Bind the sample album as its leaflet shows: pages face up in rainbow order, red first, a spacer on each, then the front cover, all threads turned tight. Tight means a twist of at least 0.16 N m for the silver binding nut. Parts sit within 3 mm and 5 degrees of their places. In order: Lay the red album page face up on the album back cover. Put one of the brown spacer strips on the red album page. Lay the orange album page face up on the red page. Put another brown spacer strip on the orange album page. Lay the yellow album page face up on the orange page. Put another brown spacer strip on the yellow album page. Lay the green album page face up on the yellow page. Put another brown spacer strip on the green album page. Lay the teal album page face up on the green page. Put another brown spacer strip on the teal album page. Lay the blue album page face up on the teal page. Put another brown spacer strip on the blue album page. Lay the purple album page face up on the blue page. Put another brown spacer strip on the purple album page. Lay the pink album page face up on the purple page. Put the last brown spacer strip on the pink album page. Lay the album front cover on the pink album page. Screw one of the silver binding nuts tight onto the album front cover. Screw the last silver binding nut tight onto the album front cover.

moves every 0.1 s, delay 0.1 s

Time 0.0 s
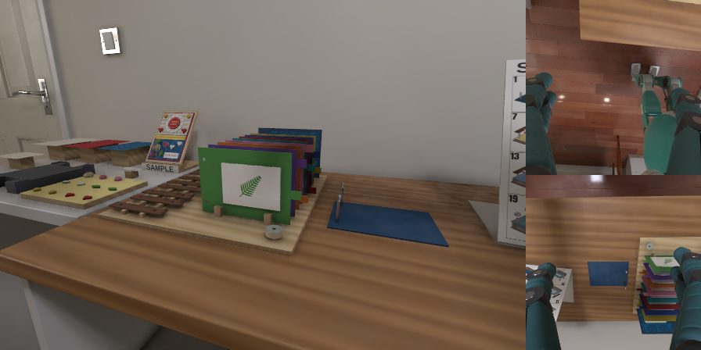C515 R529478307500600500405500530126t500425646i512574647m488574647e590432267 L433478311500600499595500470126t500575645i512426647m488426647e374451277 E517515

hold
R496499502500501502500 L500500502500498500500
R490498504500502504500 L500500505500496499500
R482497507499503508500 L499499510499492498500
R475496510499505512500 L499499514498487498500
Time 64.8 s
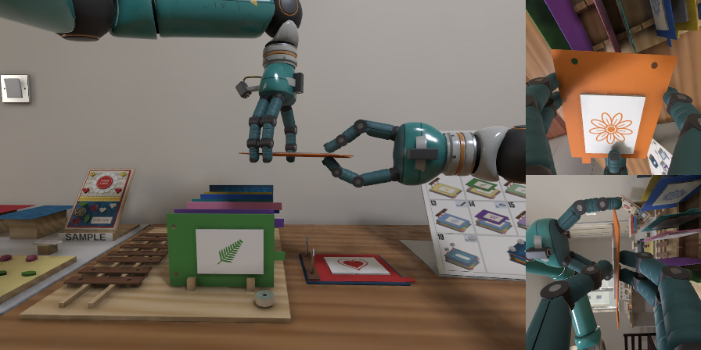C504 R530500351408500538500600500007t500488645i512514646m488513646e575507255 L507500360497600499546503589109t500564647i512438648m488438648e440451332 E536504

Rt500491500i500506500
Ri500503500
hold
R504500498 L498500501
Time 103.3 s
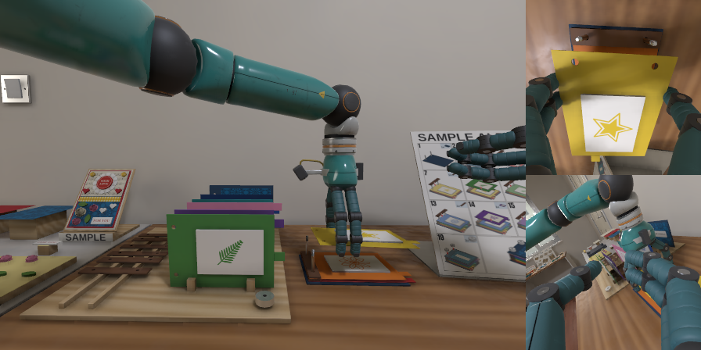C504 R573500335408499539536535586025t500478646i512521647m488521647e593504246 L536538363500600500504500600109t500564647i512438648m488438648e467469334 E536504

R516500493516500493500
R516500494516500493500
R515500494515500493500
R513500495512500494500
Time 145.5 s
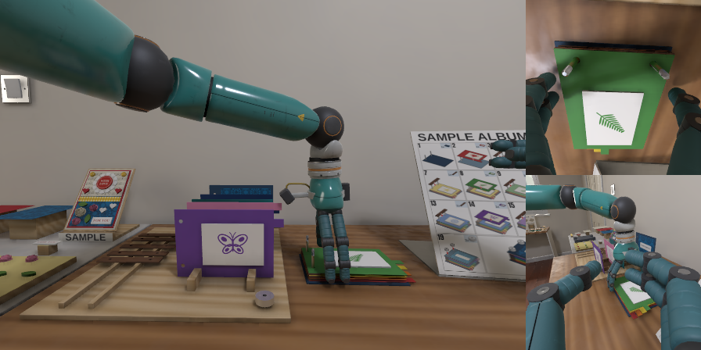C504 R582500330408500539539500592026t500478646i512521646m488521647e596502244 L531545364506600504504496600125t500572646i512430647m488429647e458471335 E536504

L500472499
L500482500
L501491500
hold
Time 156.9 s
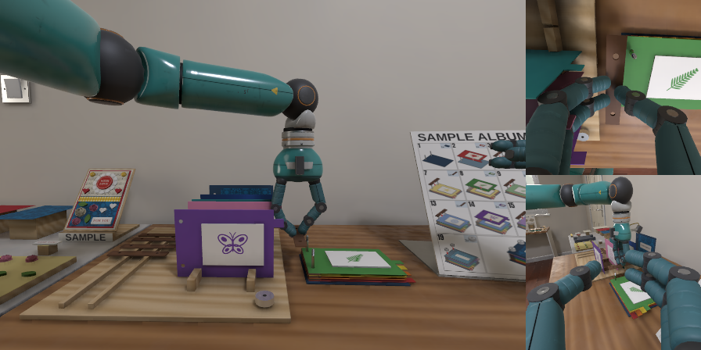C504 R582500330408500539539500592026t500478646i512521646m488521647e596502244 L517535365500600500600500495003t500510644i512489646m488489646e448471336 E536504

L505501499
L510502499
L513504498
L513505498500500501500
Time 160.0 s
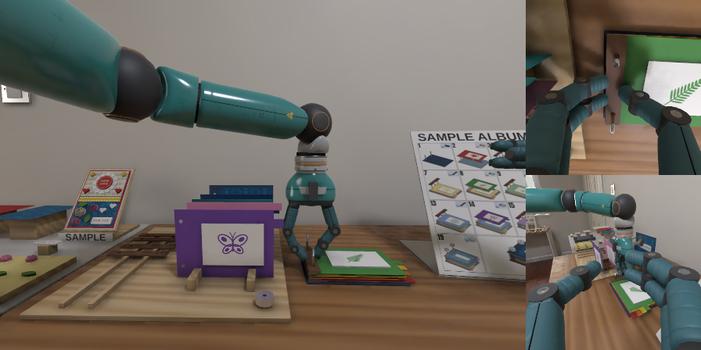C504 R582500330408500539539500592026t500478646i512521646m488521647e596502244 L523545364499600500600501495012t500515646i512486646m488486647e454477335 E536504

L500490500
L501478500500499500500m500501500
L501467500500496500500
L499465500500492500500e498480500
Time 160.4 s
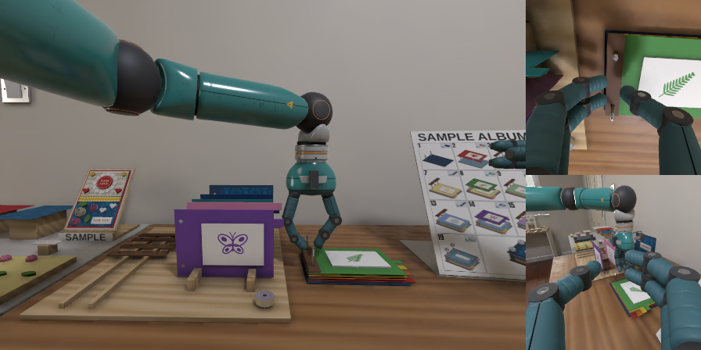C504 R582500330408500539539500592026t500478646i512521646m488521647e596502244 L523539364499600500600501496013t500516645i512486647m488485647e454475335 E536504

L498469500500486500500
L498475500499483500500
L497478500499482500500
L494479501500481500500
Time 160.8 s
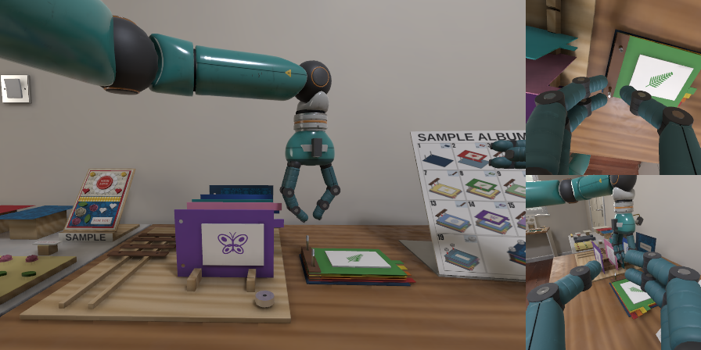C504 R582500330408500539539500592026t500478646i512521646m488521647e596502244 L522525364499600499598501521013t500516645i512486647m488486647e453467335 E536504

L491481502500481500500
L489484502500482500500
L486486503500482500500
L484487503500482500500
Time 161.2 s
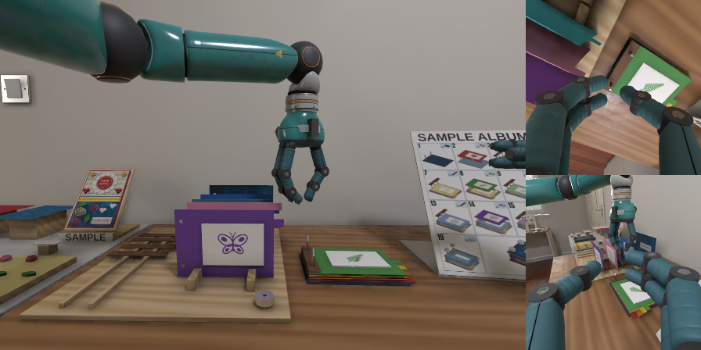C504 R582500330408500539539500592026t500478646i512521646m488521647e596502244 L518518365500600500589500545013t500516645i512486647m488486647e450464335 E536504

L482489503500482500500
L479492504500482500500
L477494505499482500500
L475496505499482500500
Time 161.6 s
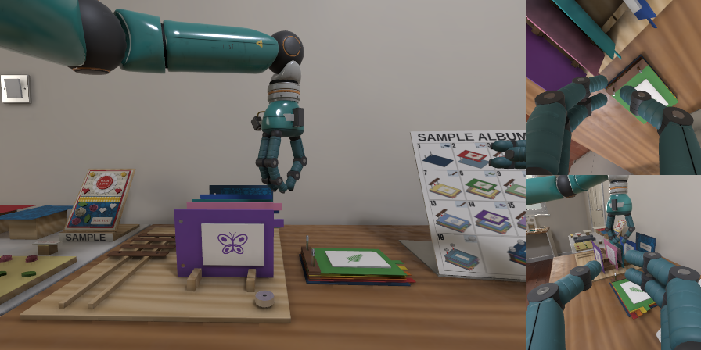C504 R582500330408500539539500592026t500478646i512521646m488521647e596502244 L509514367500600500574500568013t500516645i512486647m488486647e443461334 E536504

L473497505500482500500
R496500501 L471499506500481501500
R490500504 L471500506500481501500
R480500509 L471500505500482500500
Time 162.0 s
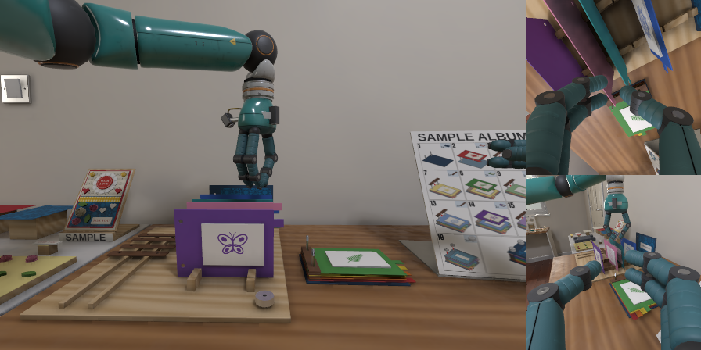C504 R580500331408500539539500592026t500478646i512521646m488521647e595503244 L496513369500600500548500588013t500516645i512486647m488486647e431460332 E536504

R470500513 L472500505500482500500
R462500515 L472500505500482500500
R460500517 L472500506500482500500
R460500517 L474501506500482500500
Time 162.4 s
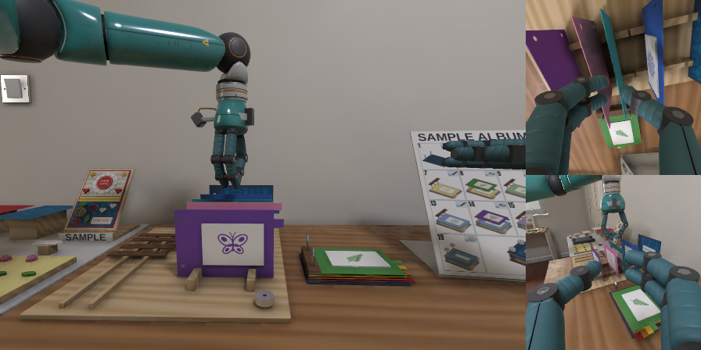C504 R565500337408500539539500592026t500478646i512521646m488521647e588508247 L484513372500600500522500597013t500516645i512486647m488486647e421458329 E536504

R461500516 L478505504500483500500
R467500514 L485508503500487500500
R476500510 L493511501500492500500
R486500506 L499510500
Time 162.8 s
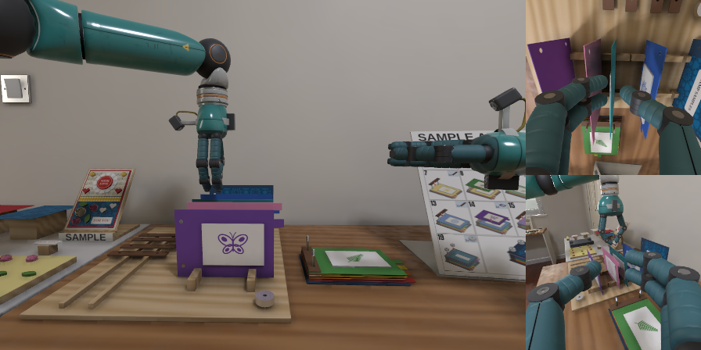C504 R551500343408500539539500592026t500478646i512521646m488521647e583510250 L477515373500600500504500600013t500516645i512486647m488486647e417458327 E536504

hold
hold
hold
L499505500
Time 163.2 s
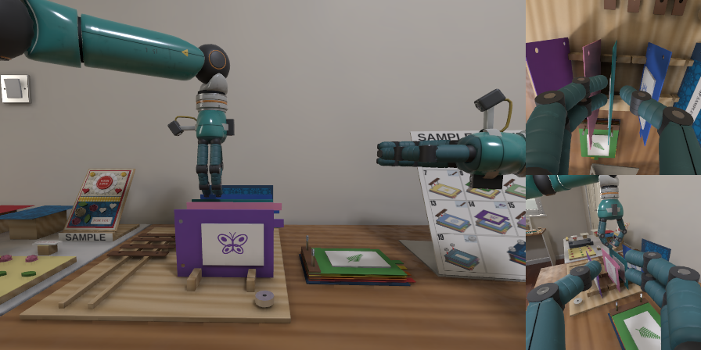C504 R549500344408500539539500592026t500478646i512521646m488521647e581510251 L477517373500600500502500600013t500516645i512486647m488486647e417459327 E536504

L499511500e501498500
L499513500
L499511500500500500500
L499507499
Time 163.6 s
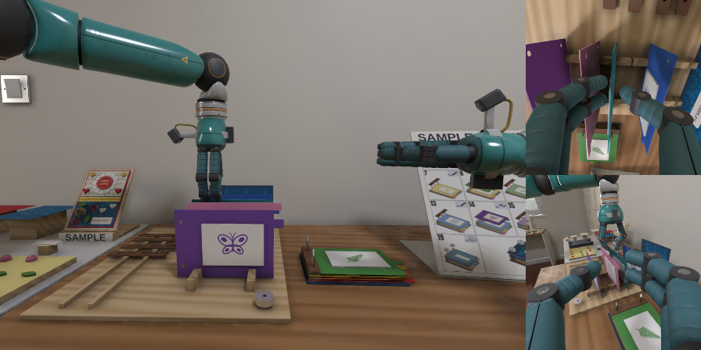C504 R549500344408500539539500592026t500478646i512521646m488521647e581510251 L476521373500600500502500600013t500516645i512486647m488486647e417459327 E536504

hold
L501500500
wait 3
Lt500496500i500505500m500506500
hold
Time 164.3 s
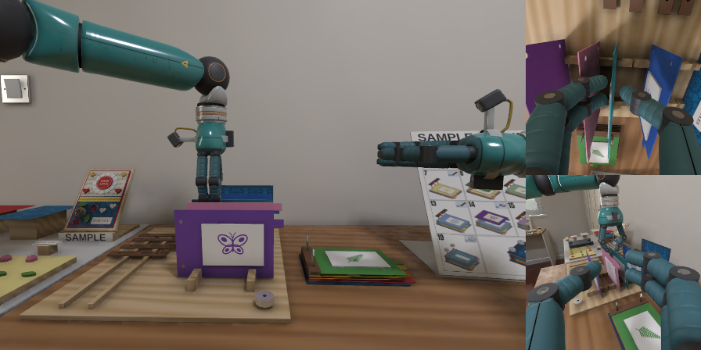C504 R549500344408500539539500592026t500478646i512521646m488521647e581510251 L476523373500600500502500600013t500516645i512486647m488486647e417459327 E536504

Lt500496500i500505500m500506500
Lt500496500i500505500m500506499
Lt500496500i500505500
Lt500496500i500505500m500503500
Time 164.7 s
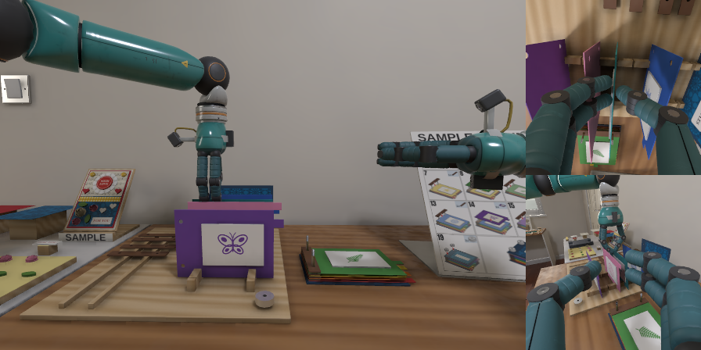C504 R549500344408500539539500592026t500478646i512521646m488521647e581510251 L476523373500600500502500600002t500511645i512491647m488493647e417459327 E536504

L500497500t500498499i500501499m500502499
L500490500t500494497i500504498m500506497
L500480500t500489494i500507496m500510495
L500471500t500489494i500508496
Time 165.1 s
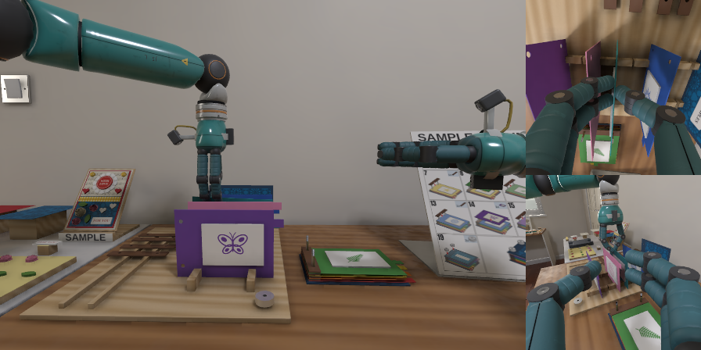C504 R549500344408500539539500592026t500478646i512521646m488521647e581510251 L476521373500600500502500600000t500509645i512494646m488494647e417459327 E536504

L499462499t500489495m500510496
L500453499
L500448499499501500500
L501447499499502500500
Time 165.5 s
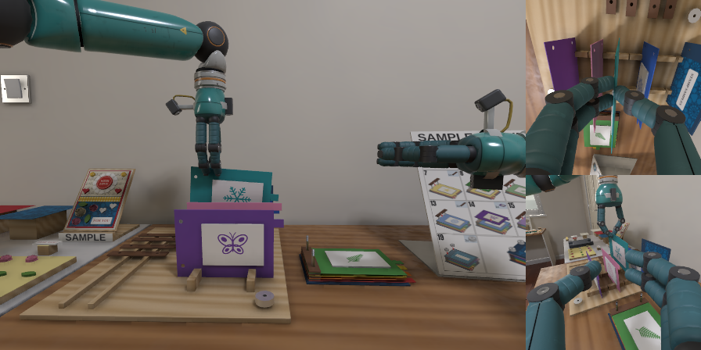C504 R549500344408500539539500592026t500478646i512521646m488521647e581510251 L476504372500600500502500600000t500508645i512494646m488495646e417455326 E536504

L508457497499505500500
L520473493499509501500
L534488488499512501500
L545497485498514500500
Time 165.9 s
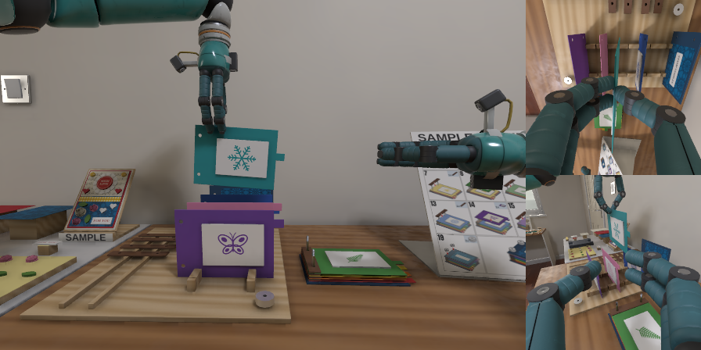C504 R549500344408500539539500592026t500478646i512521646m488521647e581510251 L481486371500600499510501599000t500508645i512495646m488495646e424451328 E536504

R497500501 L549501483498515500500e534498508
R492500503 L549503482498514500500e534494505
R484499506 L542502485499511500500e530491502
R475499511 L528501490499508500500
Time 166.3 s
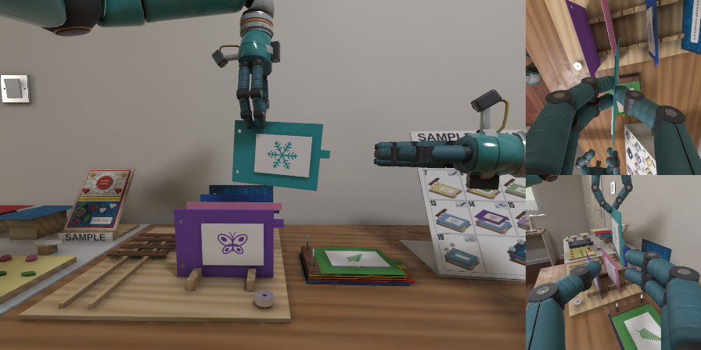C504 R547500345408500539539500592026t500478646i512521646m488521647e579510252 L503486363499600496533504594000t500508645i512495646m488495646e442448331 E536504

R470500513 L515500494500505500500
R470500512 L505501498
R476500510 L501500500500500499500
R483500507
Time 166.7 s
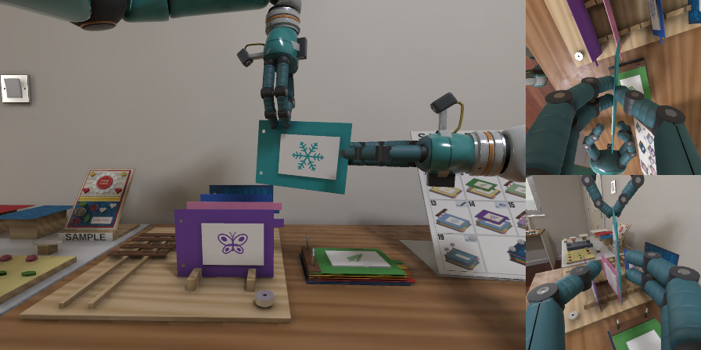C504 R534500350408500539539500592026t500478646i512521646m488521647e572508255 L509486361498600496539504592000t500508645i512494646m488495646e445448332 E536504

R490500504
hold
hold
hold
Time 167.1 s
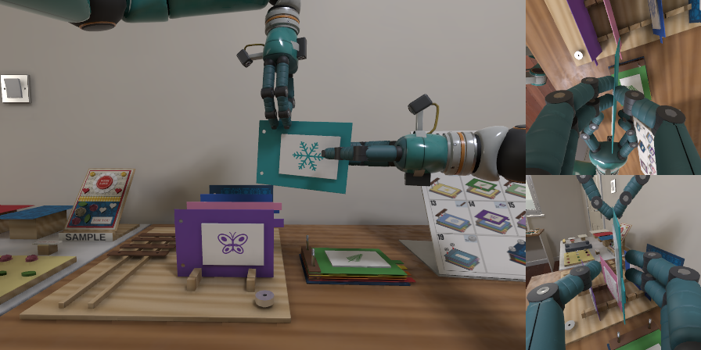C504 R531500351408500539539500592026t500478646i512521646m488521647e571508256 L509486361499600496539504592000t500508645i512494646m488495646e445448332 E536504

Rt500506500i500495500m500494500
hold
Rt500506500i500495500m500494500
Rt500506500i500495500m500494500
Rt500506500i500495500m500494500 Li500507497m500510495
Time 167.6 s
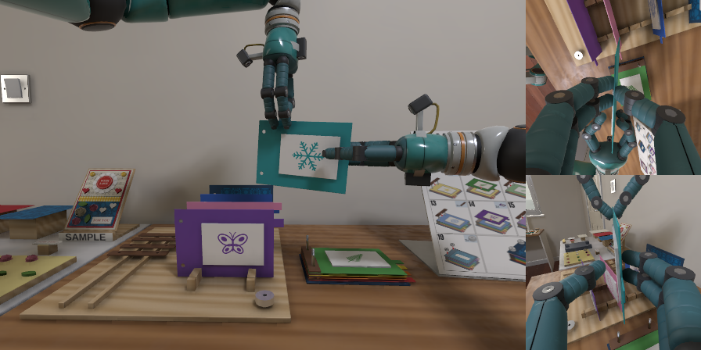C504 R531500351408500539539500592014t500484646i512516647m488515647e571508256 L509486361499600496538504592000t500508645i512495646m488495646e445448332 E536504

Rt500506500i500495500m500494500
Rt500506500i500495500m500494500
Rt500506500i500495500m500493499
Rt500501500i500495500m500498499
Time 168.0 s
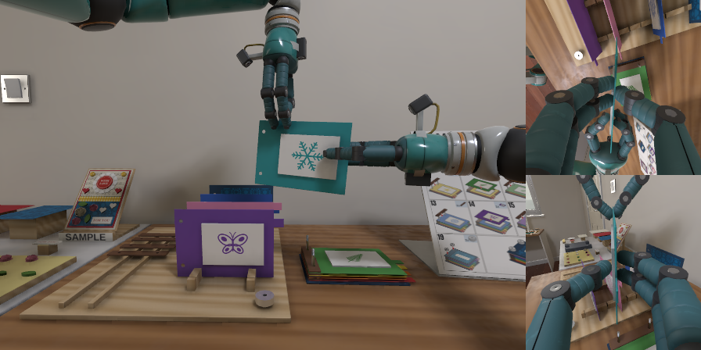C504 R531500351408500539539500592002t500491646i512511647m488509648e571508256 L509486361499600496539504592000t500509645i512495646m488495646e445448332 E536504

Rt500504498i500498499m500496498
Rt500509495i500495497m500492496
Rt500514493i500492496m500489495
Rt500514493i500490496m500488495
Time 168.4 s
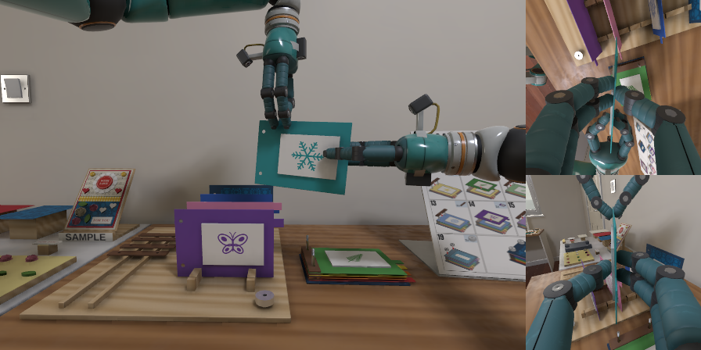C504 R531500351408500539539500592001t500491646i512510647m488509647e571508256 L509486361499600496539504592000t500509645i512495646m488495646e445448332 E536504

Lt500494498i500503499m500505498
Lt500499500i500501500m500500501
Rt500513494i500491496 Lt500501500i500499500m500498500
Lt500503500i500497500m500497500
Lt500504499i500496499m500496499
Lt500508500i500491500m500490500
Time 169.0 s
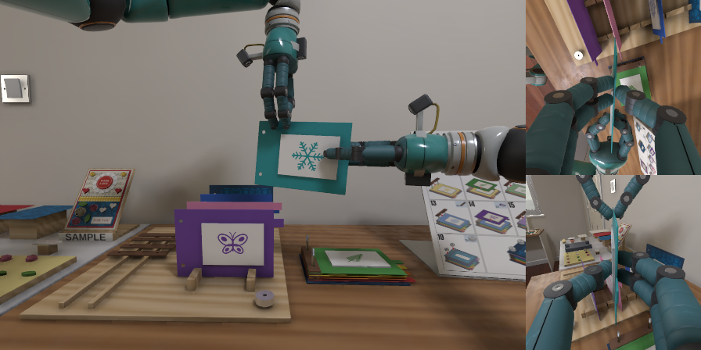C504 R531500351408500539539500592000t500492645i512509646m488508647e571508256 L509486361499600496538504592001t500511645i512493646m488493647e445448332 E536504

Lt500516500i500483500m500483500
Lt500522501i500477501m500477500
Lt500526500i500473501m500473500
Lt500527500i500472500m500472500
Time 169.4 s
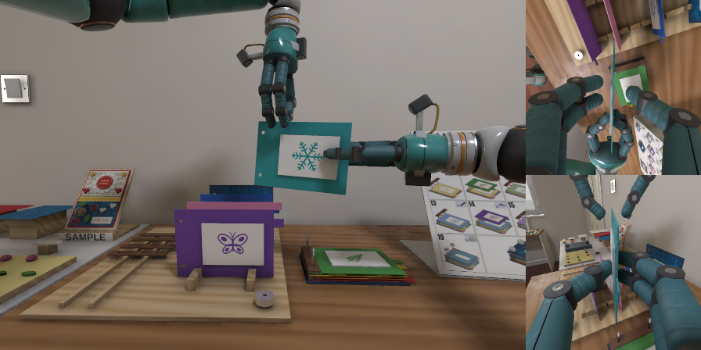C504 R531500351408500539539500592000t500492645i512509646m488508647e571508256 L509486361499600496538504592040t500530646i512473647m488473647e445448332 E536504

Lt500527500i500472500m500472500
Lt500527500i500472500m500472500
Lt500521500i500477500
Lt500512499m500487499
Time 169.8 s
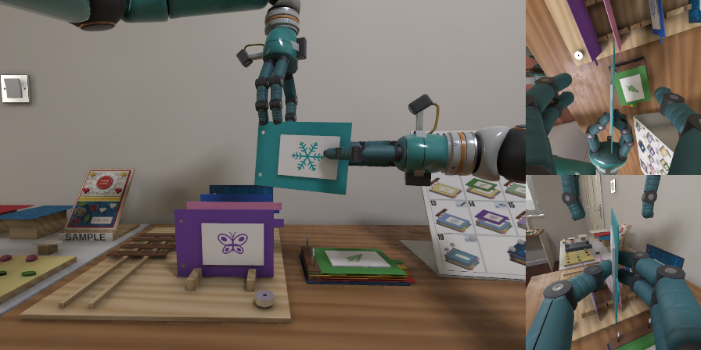C504 R531500351408500539539500592000t500492645i512509646m488508647e571508256 L509486361499600496538504592101t500561646i512442648m488442648e445448332 E536504

Li500495499
Lm500496499
hold
Lm500499500
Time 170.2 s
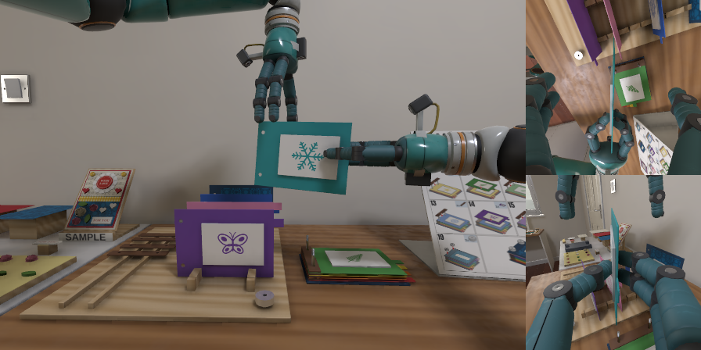C504 R531500351408500539539500592000t500492645i512509646m488508647e571508256 L509486361499600496538504592126t500572646i512429647m488429647e445448332 E536504

L500496500
L500490500
L500487500e503489497
L500487500500501500500e502488496
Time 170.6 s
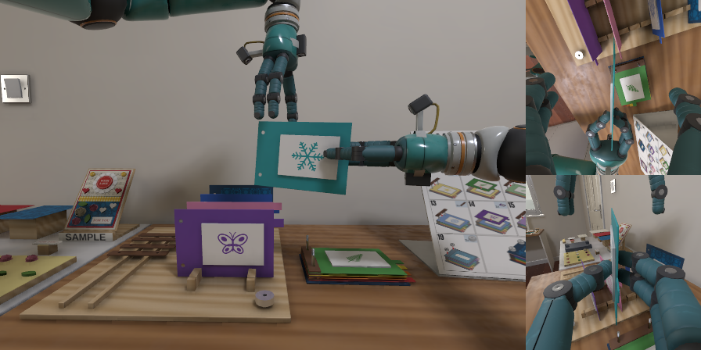C504 R531500351408500539539500592000t500492645i512509646m488508647e571508256 L509484361499600496538504592126t500573645i512429647m488428647e445447331 E536504

R500500500494499503500 L500491500501502500500e500493497
R500500500483499507500 L500497500502503500500
R500500501472500512500 L499499500502504499500
R500500500462500516500 L499499500502504499500
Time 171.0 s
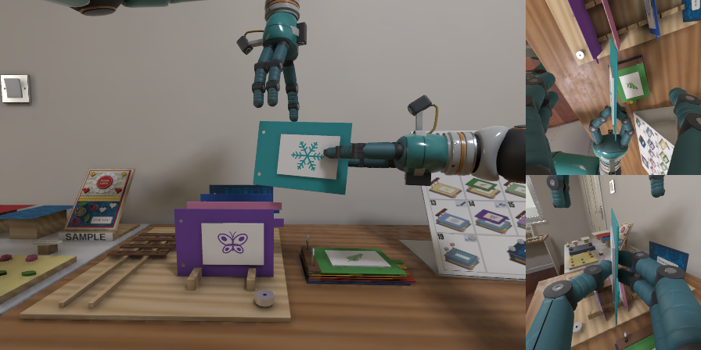C504 R531500352408500538538513592000t500492645i512509646m488508647e571507256 L509480361498600497541503591126t500573645i512429647m488428647e445443330 E536504

R500500500456500519500e504498499 L500501500501503499500
R500500500454500519500 L500505500501502499500
R500500500454500519500 L499510501
R500500500455500520500 L499515501
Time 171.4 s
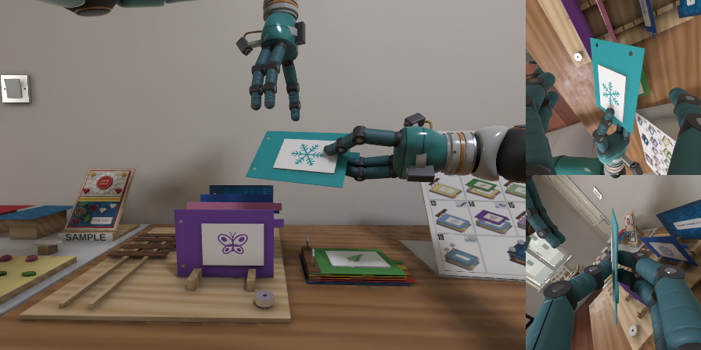C504 R531500352408500538527572564000t500492645i512509646m488508647e572507256 L509481361500600500545500589126t500573645i512429647m488428647e444444330 E536504

R500500500459500518500 L500517501
R500501500466500514500 L500518500
R500500500477500509500 L500516500
R500500500490500504500 L499515500
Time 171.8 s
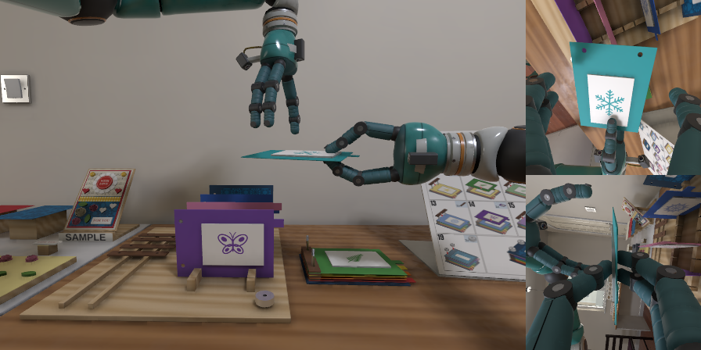C504 R531500352408500539502600505000t500492645i512509646m488508647e573507256 L509489361500600500545500589126t500573645i512429647m488428647e441447331 E536504

L500511500
hold
hold
hold
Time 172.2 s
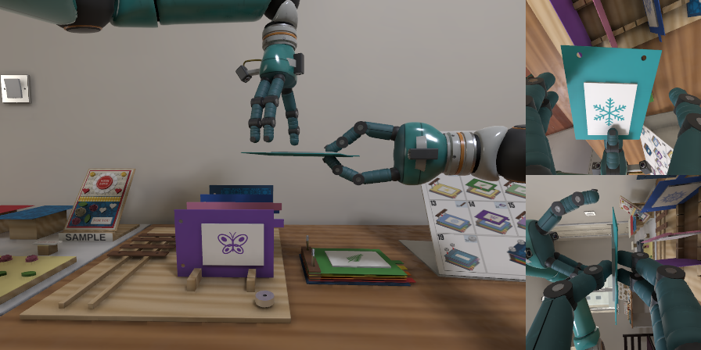C504 R531500352408500539500600500000t500492645i512509646m488508647e573507256 L509493361500600500545500589126t500573645i512429647m488428647e441449331 E536504

L500507499500501503500
L499514499499501504500
L499517499499500503500
L499516499
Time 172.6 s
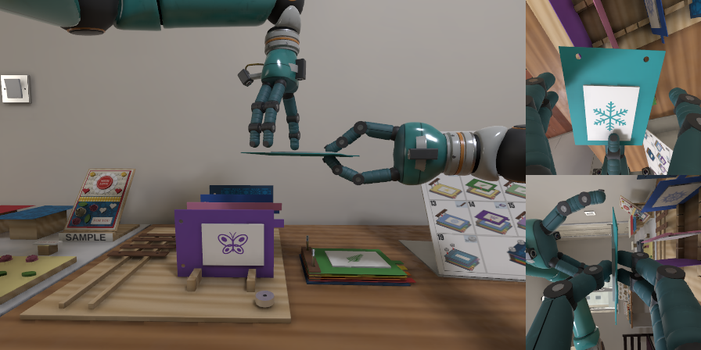C504 R531500352408500539500600500000t500492645i512509646m488508647e573507256 L508495361497600499546502589126t500573645i512429647m488428647e442450332 E536504

L500510500
hold
L500500500
Ri500490495m500490496
